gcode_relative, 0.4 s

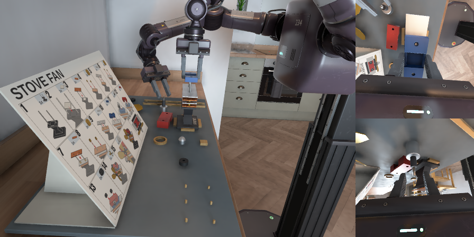R 557 -96 95, -41 57 -71, -81 -58 0, 36. L 457 -2 199, 0 0 -100, -100 -1 0, 42. Base. Camera 499 789 381, 0 -91 -40, -100 -2 5

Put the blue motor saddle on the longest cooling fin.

T1 G91 G1 X0.7 Y-0.1 Z-27.5
T2 G91 G1 X1.0 Y-0.3 Z-32.0 A0.0 B0.0 C0.0 S31.4
